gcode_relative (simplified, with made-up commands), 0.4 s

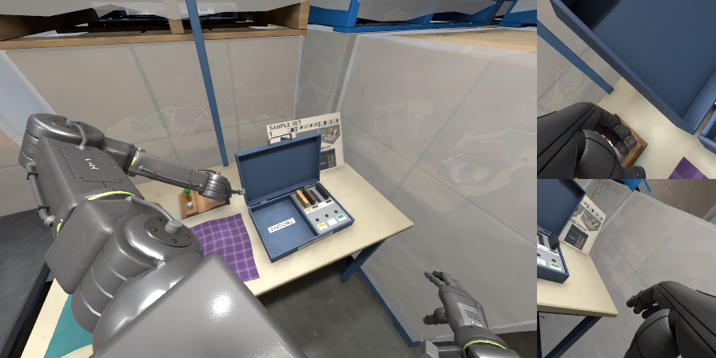R 447 -140 1003, 37 12 -92, 87 31 39, 81, tips 13 -10 103, 18 89 104, 3 90 105, -11 90 102, -24 88 86. L 330 482 946, 1 -1 -100, -61 -79 0, 21, tips 13 -22 104, 20 -56 105, 5 -56 105, -8 -34 55, -18 -33 50. Base. Head 43 44. Camera 111 57 1492, 52 49 -70, 69 -73 0

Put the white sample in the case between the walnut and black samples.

T1 G91 G1 X0.1 Y0.4 Z0.0
T2 G91 G1 X2.0 Y76.5 Z-18.3 A0.1 B0.4 C11.1 S21.2
